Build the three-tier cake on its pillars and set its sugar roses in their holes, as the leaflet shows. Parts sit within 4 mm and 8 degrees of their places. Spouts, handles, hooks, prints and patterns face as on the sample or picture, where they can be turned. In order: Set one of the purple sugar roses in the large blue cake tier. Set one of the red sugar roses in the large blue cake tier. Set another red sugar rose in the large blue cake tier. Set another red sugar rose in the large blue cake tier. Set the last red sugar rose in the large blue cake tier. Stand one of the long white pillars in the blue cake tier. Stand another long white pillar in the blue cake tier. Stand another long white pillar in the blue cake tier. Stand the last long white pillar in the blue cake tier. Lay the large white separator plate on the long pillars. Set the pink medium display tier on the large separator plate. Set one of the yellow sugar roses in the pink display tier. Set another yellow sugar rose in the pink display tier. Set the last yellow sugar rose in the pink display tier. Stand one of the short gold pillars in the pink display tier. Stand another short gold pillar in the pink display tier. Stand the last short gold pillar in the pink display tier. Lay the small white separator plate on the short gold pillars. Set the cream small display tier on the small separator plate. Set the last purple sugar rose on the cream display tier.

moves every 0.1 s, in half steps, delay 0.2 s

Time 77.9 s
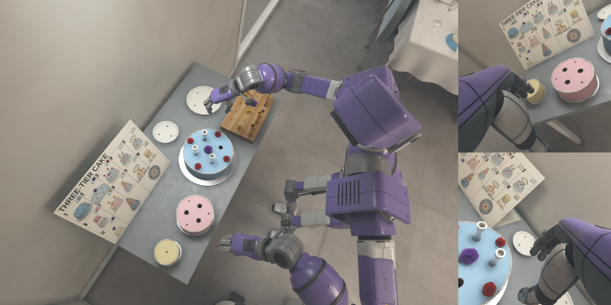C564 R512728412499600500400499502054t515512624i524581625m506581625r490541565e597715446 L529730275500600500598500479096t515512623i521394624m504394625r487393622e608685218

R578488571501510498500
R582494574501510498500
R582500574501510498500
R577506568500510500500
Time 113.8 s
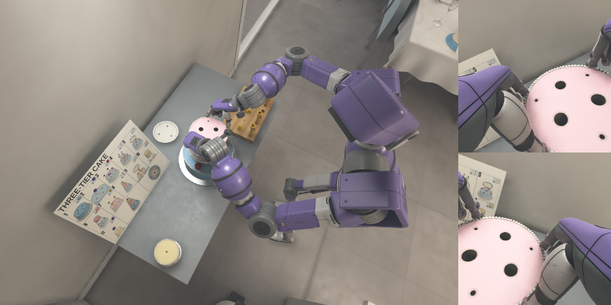C564 R507732394486596477415500553063t511495624i512600625m506545564r490542557e584695450 L491732368514596523585500448063t511505624i511400625m506455564r490458557e549720294

R498522493 L507522506
R498518493500498500500 L506516508502500501500
R498508491 L506510508
R498502491
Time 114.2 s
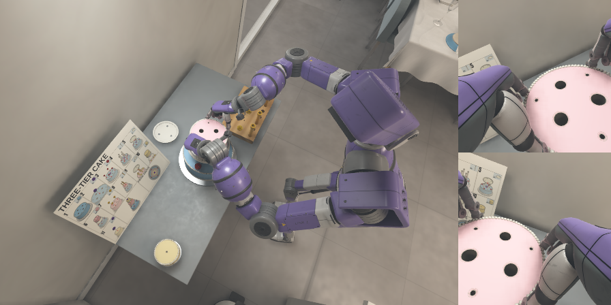C564 R507736394486596477415500552063t511495624i512600625m506545564r490542557e585697449 L491736368515596523586499449062t511505624i512400625m506455564r490458557e550722293

L504500507
hold
Rt506507502i501497501 Lt506495501i502505502
R501500496t502502501i500499501 L501498502t502498501i501502501
R504500501t500499500i500501500 L499498498t500501500i500499500
R506498508t500498500i500502500 L496498491t500501500
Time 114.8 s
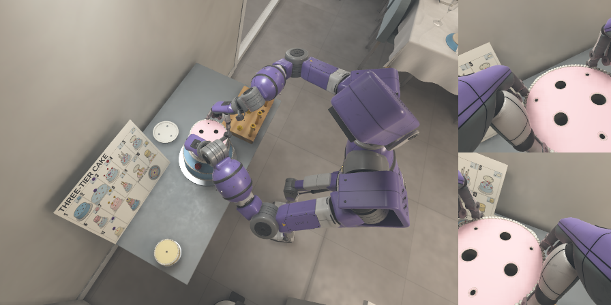C564 R507737394486596477414500552063t511494624i512600625m506545564r490542557e585697449 L491737368515596523586499449063t511505624i511399625m506455564r490458557e550722293

R509492513t500498500 L493494486t500502500i500498500
R507478512t501494499i501503499m500500502r500499502 L493476488t501504499i501496499m500500502r500500501
R504462507t502495499i502504499m500499505r500499505 L496460493t502505499i502496499m500501505r500501505
R503454505t503496499m500499507r500499505 L497454497t503504499i503497499m500501507r500501505
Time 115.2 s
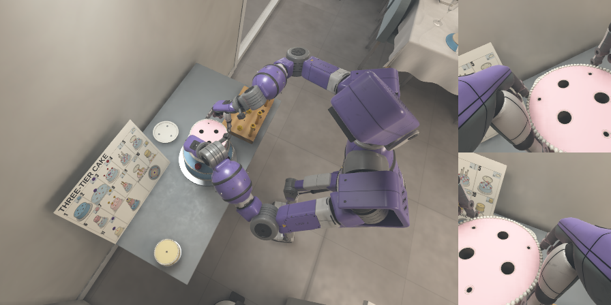C564 R508735396486596477414500552065t511492624i512601625m506545564r490542558e587696451 L490736366515596524586500448066t511508624i512398624m506455564r490458557e549721292

R501456504t503499500i502504499m500500506r500499505e497474505 L497456497m500500506r500501505
R501474502m500500504r500499504 L499474498t502501500m500500504r500501504
Rm500500503 Lm500500503
L500500500r500500502
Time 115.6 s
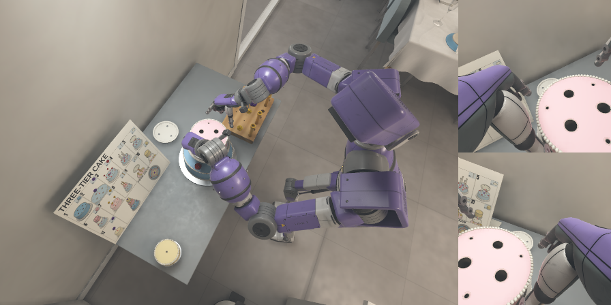C564 R509726397486596477414500552072t514487623i514605624m506544572r490541564e587692452 L490726365514596524586500448070t514512623i515398625m506456572r490459563e547717293

hold
hold
Ri502500500m500500504
Ri504500500m499505522
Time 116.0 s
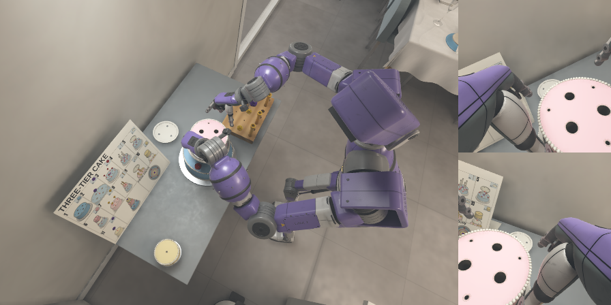C564 R509726397486596477414500552072t515488623i515606624m506544574r490540566e587692452 L490726365515596524586500448070t515512623i515399625m506456574r490460566e547717293

Ri507501500m498527543
Ri507501500m498552544
Rm499555526
Rm503533507
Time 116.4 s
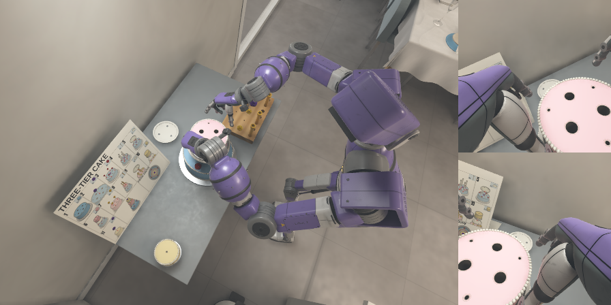C564 R509726397486596477414500552084t515488623i522606624m504568618r490540566e586692452 L490726365515596524586500448070t515512623i515399625m506456574r490460566e547717293

Rm502516500
hold
R500496500t500502501i500493502m500496500 L501500496
R500480500t500508502i500487502m500488500 L508502479499500502500
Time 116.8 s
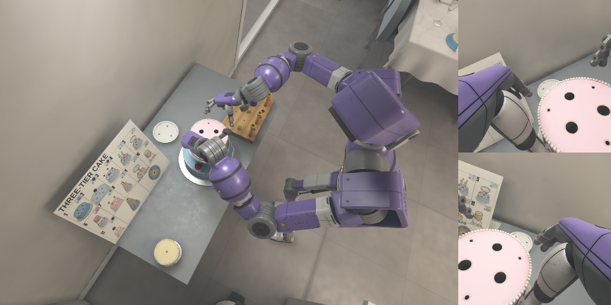C564 R509726397486596477414500552096t515488623i524606624m506605625r490540566e586692452 L490726365515596524586500448070t515512623i515399625m506456574r490460566e547717293

R500462500t500512501i500485501m500488500 L517506459497500503500
R501454498t500513501i500489500m500488500 L526508433495500509500
R501458498i500491499m500489500 L533510414494500515500
R500474500i500496500m500495500 L539512403491502516500
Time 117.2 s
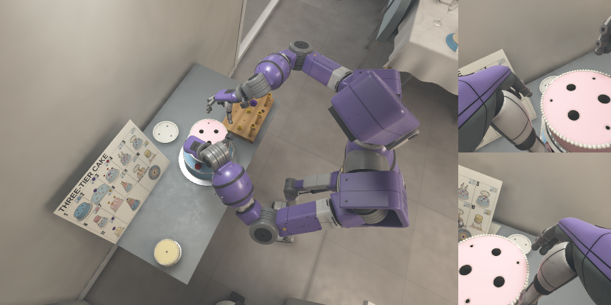C564 R509719397486596477414500552077t514499626i524590626m506591625r490540566e585689452 L493727356511597522586502448070t515512623i515399625m506456574r490460566e550720285

R500492500t500503498i500496500m500496500 L539510403491502518500
Rt500501500i500499500m500499500 L539512403491500518500
Rt500502500i500496500m500496500r500500499 L540514399489500518500
Rt500501500i500499500m500499500r500500501 L539512401490502516500
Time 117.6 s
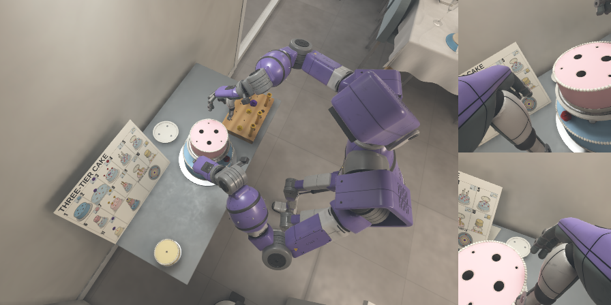C564 R509716397486596477414500552064t515505625i524584625m506584625r490540566e585688452 L501730335497599516585511448070t515512623i515399625m506456574r490460566e562725265

Rt500503500 L537510407492502514500
Rt500503500r500500501 L529508429495500511500
Rt500503500 L519506451497500505500
Rt500500499i500499500m500499500 L509504475498500501500
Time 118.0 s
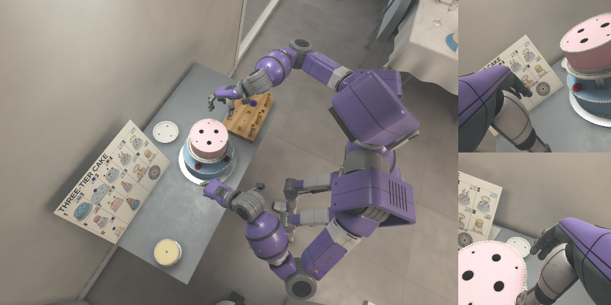C564 R509716397486596477414500552061t515507625i524583625m506583625r490540566e585688452 L508732316486598510583518446070t515512623i515399625m506456574r490460566e577722246

Rt500504500i500497500m500497500r500500498
Rt500501500i500499500m501500500r500500499
Rt500501500i500501500
Rm500502500r500500501
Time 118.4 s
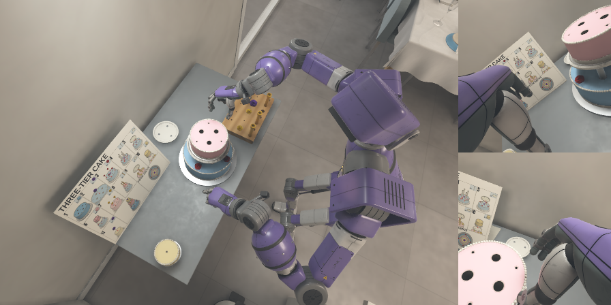C564 R509716397486596477414500552056t515510625i524581625m506582625r490540565e585688452 L509732312485598509582518446070t515512623i515399625m506456574r490460566e580721243

hold
R498502499498498499500
R494504498498494501500e502516499
R492508500498490501500e505530495
R491512502496488501500e508540494
R488516505495488503500e512548493
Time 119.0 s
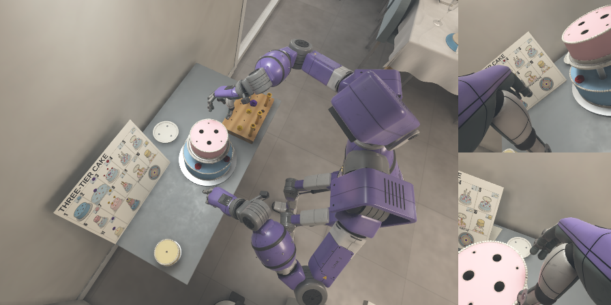C564 R508717397487596475413500549058t515510624i524583625m506583625r490540566e585691452 L509732312485598509582517446070t515512623i515399625m506456574r490460566e580721243

R488522513495488505500e519558493
R487524524495488505500e525562490
R491534535497490505500e532566488
R493542548498492506500e539570488
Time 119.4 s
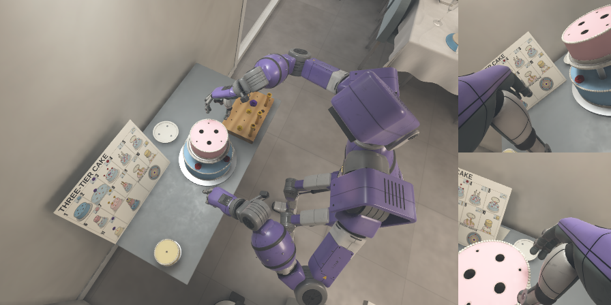C564 R506720399487595471409500541058t515510624i524583625m506583625r490540566e589703450 L509732312485598509582518446070t515512623i515399625m506456574r490460566e580721243

R497552564501494504500e545570485
R506562578503496505500e556570484
R517570591505500503500e564566484
R530580603510504501500e569562481
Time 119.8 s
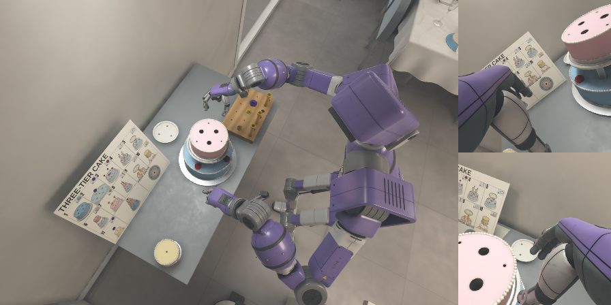C564 R505730410486594469406497535058t515510624i524583625m506583625r490540566e599718447 L509732312485598510582518446070t515512623i515399625m506456574r490460566e580721243

R544586613513506497500e574558480
R558590617516506496500e576550481
R569588614517508492500e576540481
R582586613519508491500e576532481
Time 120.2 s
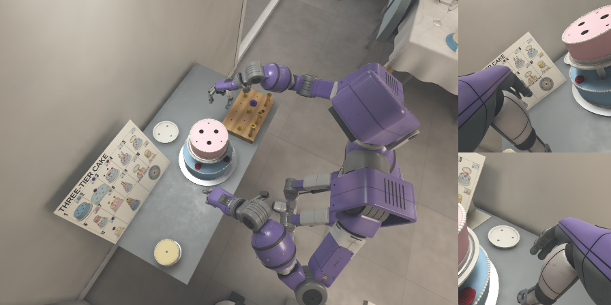C564 R511745431485596475407495537058t515510624i524583625m506583625r490540566e611728444 L509732312485598510582518446070t515512623i515399625m506456574r490460566e580721243

R589580607520508489500e573526482
R589570594518508488500e564518484
R585560583516506488500e556512486
R574544565514504487500e544508489
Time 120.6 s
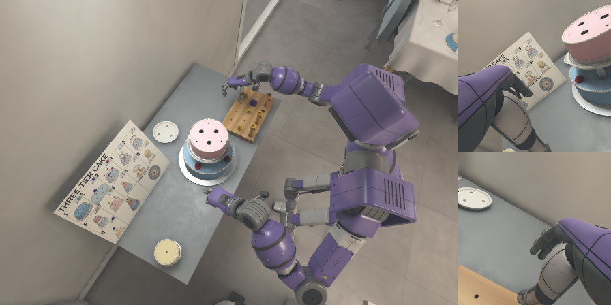C564 R531766458491599490409496542058t515510624i524583625m506583625r490540566e631736439 L509732312485598510582518446070t515512623i515399625m506456574r490460566e580721243

R559534549511504489500e533504492
R543522534508502494500e524502494
R523510516505502497500
hold
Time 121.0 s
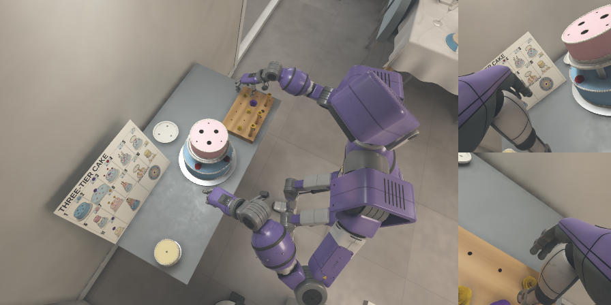C564 R545775471498600498410500544058t515510624i524583625m506583625r490540566e637737437 L509732312485598510582518446070t515512623i515399625m506456574r490460566e580721243

hold
R498500499
hold
R498504501t500504500i500496500m500496500
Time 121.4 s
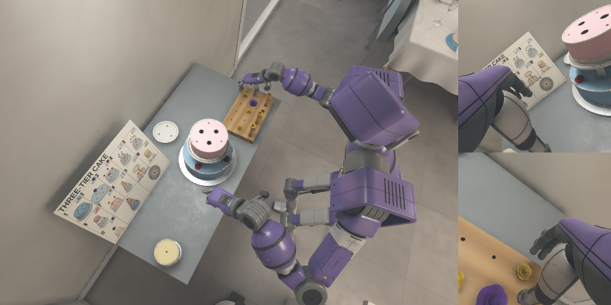C564 R548776473500600500411500545058t515510624i524583625m506583625r490540566e639737437 L509732312485598509582517446070t515512623i515399625m506456574r490460566e580721243

R493520502t500510500i500491500m500490500
R489534501t500512500i500488500m500488500
R491536502t500511500i500488500m500488500
R495526503t500510500i500487500m500488500
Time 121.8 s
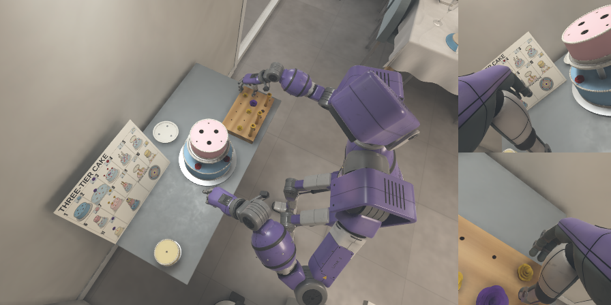C564 R547780473500600500411500545042t515518624i524575626m506575626r490540566e638738436 L509732312485598509582517446070t515512623i515399625m506456574r490460566e580721243

R498512501t500510500i500494500m500494500
Rt500503500i500495500m500495500
Rt500500499m500498499
R500496500t501503499i499495499m500496499r500500499
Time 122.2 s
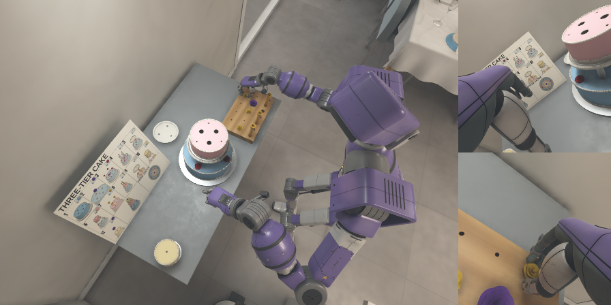C564 R546783474500600500411500545023t515527625i524565626m506565626r490540566e637738435 L509732312485598509582518446070t515512623i515399625m506456574r490460566e580721243

R499478502t501509498i499495498m500495498r500500497
R498456499t501512497i499495498
R494438490500498500500r500500497
R486430476500496500500t501512497i499494498m500495498r500500497
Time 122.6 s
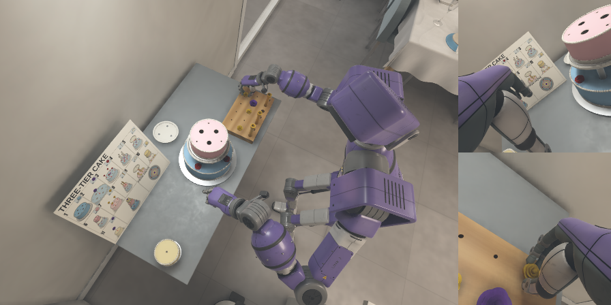C564 R546778474500600500411500545021t515527624i524563625m506563625r490540564e637737437 L509732312485598509582517446070t515512623i515399625m506456574r490460566e580721243

R473426453500492500500m500494498
R463426436500486500500r500500497
R458428427498484499500
R454434424498484499500r500501497
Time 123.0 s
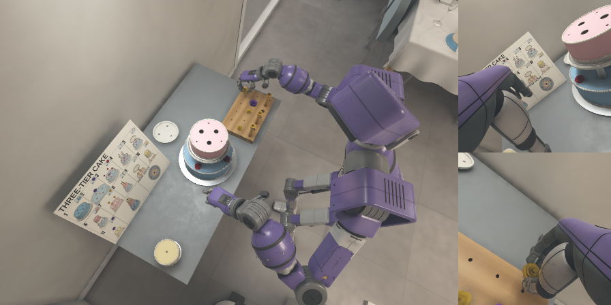C564 R541763464499600501408499539020t515527624i524563625m506563625r490540560e633736439 L509732312485598509582517446070t515512623i515399625m506456574r490460566e580721243

R453438421500484500500
R455440420500482500500
R455440420498482499500t500511498r500501498
R453442421498482499500
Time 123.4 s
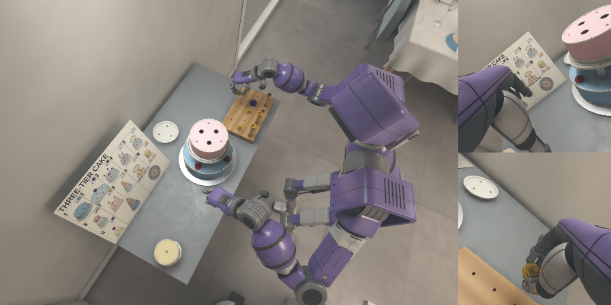C564 R531749447500600501404499528020t515527624i524563625m506563625r490541558e621734440 L509732312485598509582517446070t515512623i515399625m506456574r490460566e580721243

R451444421500482500500
R452446417500482500500t500511497i499494499r500501499
R452446415500480500500
R452448417498482499500
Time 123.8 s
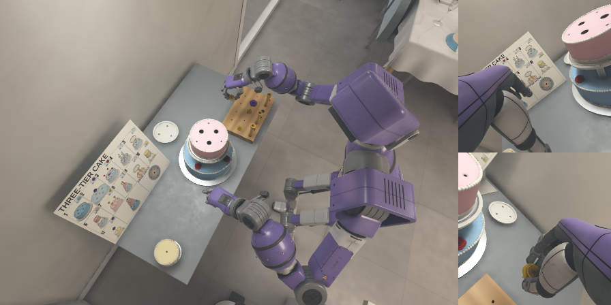C564 R520736430500600501401500514020t515527624i524563625m506563625r490542556e604731437 L509732312485598509582517446070t515512623i515399625m506456574r490460566e580721243

R451450419498482499500
R451450414499482502500
R451452414499482502500
R449454412500482500500
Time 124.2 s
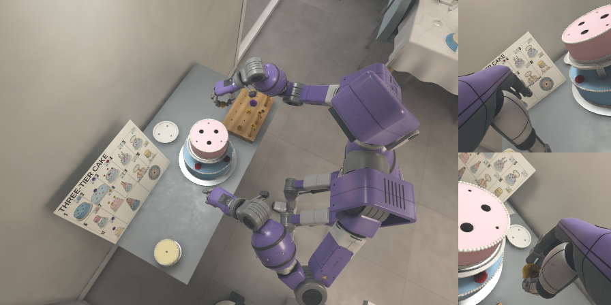C564 R510726412500600500400500501020t515527624i524562626m506563625r490543555e588725431 L509732312485598509582517446070t515512623i515399625m506456574r490460566e580721243

R449458412500482500500
R447462411500482500500
R447468411498484501500e447450465
R448480409498486501500e457440484
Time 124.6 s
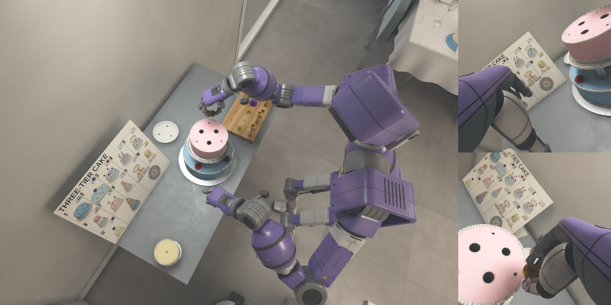C564 R500717395500600501401500489020t515527624i524562626m506563625r490543555e576718423 L509732312485598509582517446070t515512623i515399625m506456574r490460566e580721243

R454504417499488502500e469446494
R463528438499490502500e482466497
R478542465e496496499
R493540488
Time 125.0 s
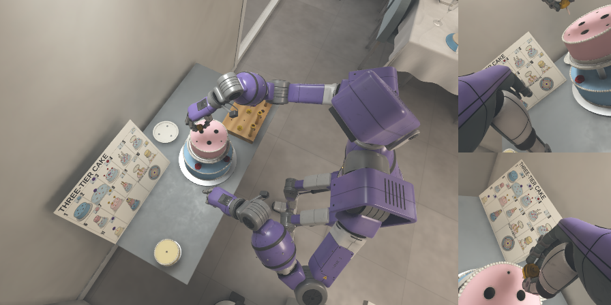C564 R488716375500600501403501477020t515527624i524562626m506563625r490543555e565705417 L509732312485598509582517446070t515512623i515399625m506456574r490460566e580721243

R501528498
hold
hold
hold
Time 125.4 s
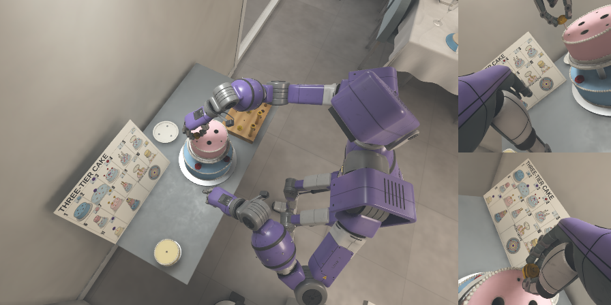C564 R487722373500600500403500477020t515527624i524562626m506563625r490543555e566707417 L509732312485598509582518446070t515512623i515399625m506456574r490460566e580721243

R500508500
R498516499
R498524499
R500528500
R500530500
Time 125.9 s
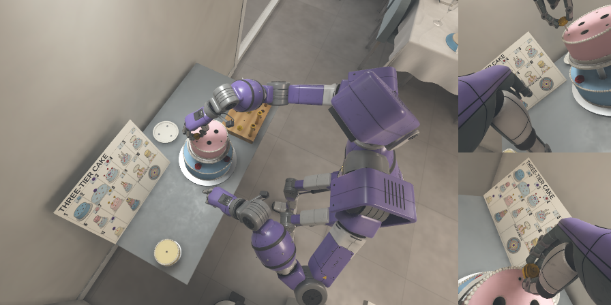C564 R487724373500600500403500477020t515527624i524562626m506563625r490543555e567709417 L509732312485598509582518446070t515512623i515399625m506456574r490460566e580721243

R500530500
R500528500
R500522500
R500514500
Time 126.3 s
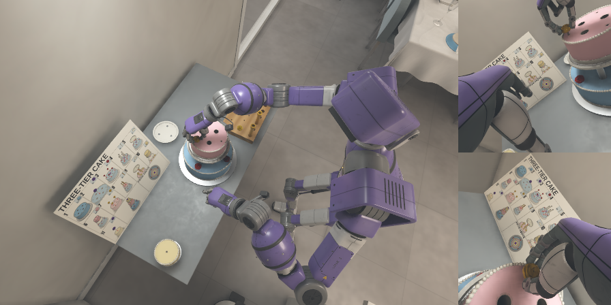C564 R487730373500600500403500477020t515527624i524562626m506563625r490543555e568711417 L509732312485598509582518446070t515512623i515399625m506456574r490460566e580721243

hold
hold
R499504502t501506499i500497499m500497499
R499502502t500499500i500499500m500499500
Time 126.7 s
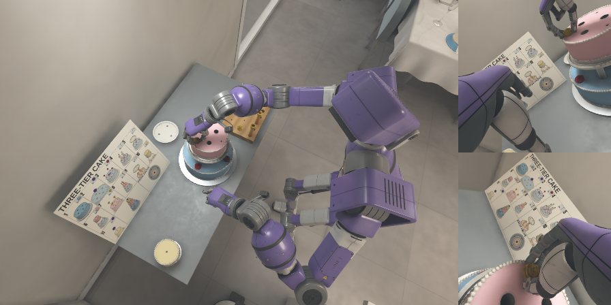C564 R487732373500600500403499477021t515527624i524563626m506563625r490543555e569712417 L509732312485598509582518446070t515512623i515399625m506456574r490460566e580721243

Ri500501500m500501500
R500496500t500499500i500502500m500502500
R502478501t500498500i500503500m500503500
R503458505t500497500i500503500m500503500
R510444525t500492500i500510500m500509500r500499504
R521442551t500488500i500514500m500514500r500499505
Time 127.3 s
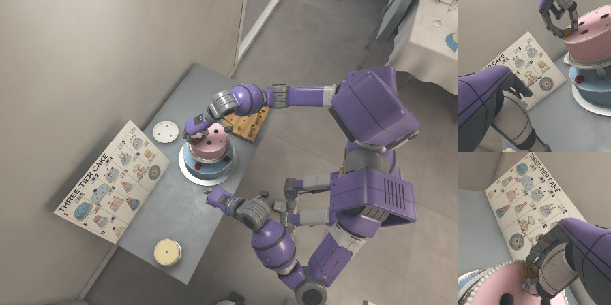C564 R487729373500600500403500477026t515525624i524565626m506566626r490543555e568710417 L509732312485598509582517446070t515512623i515399625m506456574r490460566e580721243

R538462574t500487500i500515500m500515500r500499506
R551484588t500492500r500499506
R561506589r500499505
R565520584r500499504
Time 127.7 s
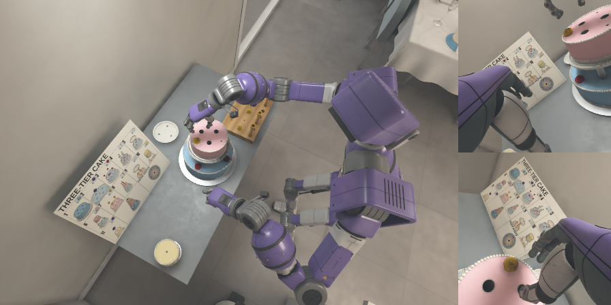C564 R493719385499600500403499477054t515512624i524581626m506581626r490542561e573709428 L509732312485598510582518446070t515512623i515399625m506456574r490460566e580721243

R567534576
R570544571e584524564
R570554562
R572560557
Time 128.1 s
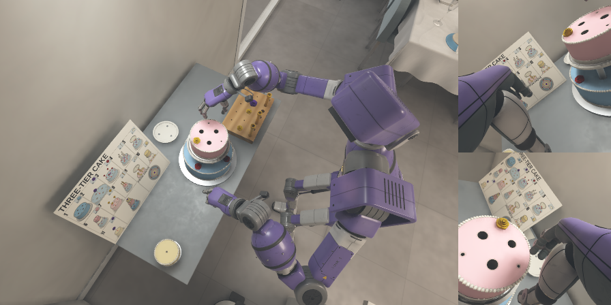C564 R506723401499600500403499477058t515510624i524583626m506583626r490540566e584714439 L509732312485598510582518446070t515512623i515399625m506456574r490460566e580721243

R571568550
R567570543
R565576536
R562580531
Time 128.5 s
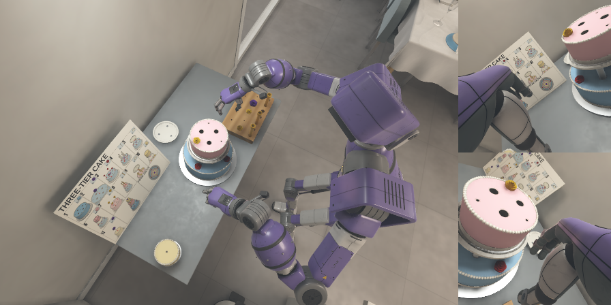C564 R523737415499600500403499477058t515510624i524583626m506583626r490540566e611719451 L509732312485598510582518446070t515512623i515399625m506456574r490460566e580721243

R557588526
R551594520
R538598514
R527598509
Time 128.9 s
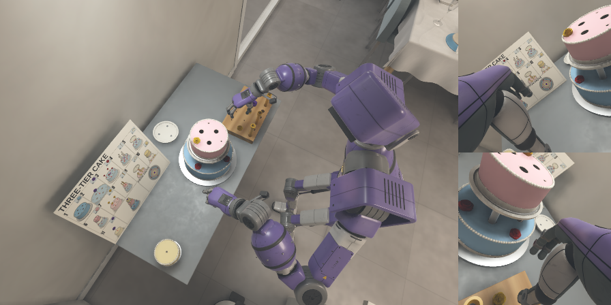C564 R536755421499600500403499477058t515510624i524583626m506583626r490540566e629720454 L509732312485598510582518446070t515512623i515399625m506456574r490460566e580721243

R510580503
R498554499
R495526497
hold
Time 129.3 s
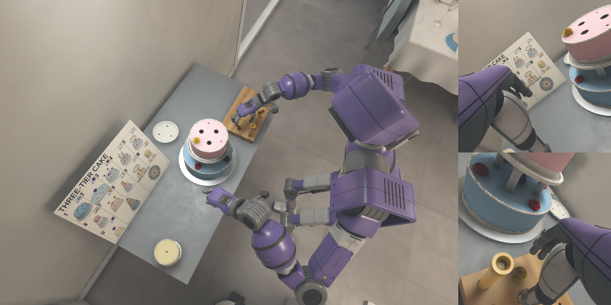C564 R540774422500600500403500477058t515510624i524583626m506583626r490540566e634724451 L509732312485598509582518446070t515512623i515399625m506456574r490460566e580721243

hold
hold
hold
R494518498t500503500i500498500m500497500
R488536497t500509500i500492500m500491500
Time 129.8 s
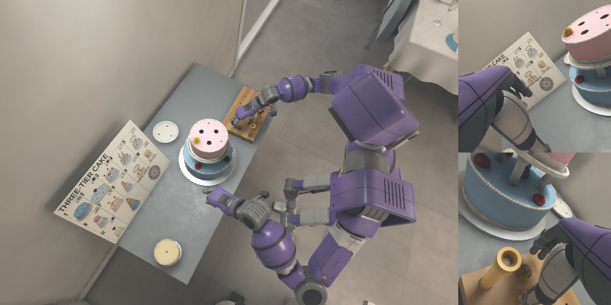C564 R540776422500600500403500477058t515510624i524583626m506583626r490540566e634725451 L509732312485598509582518446070t515512623i515399625m506456574r490460566e580721243

R488536497500498500500t500512500i500489500m500488500
R492528500t500511500i500488500m500487500
R496514499500500500500t500510500i500487500m500487500
Rt500510500i500493500m500494500
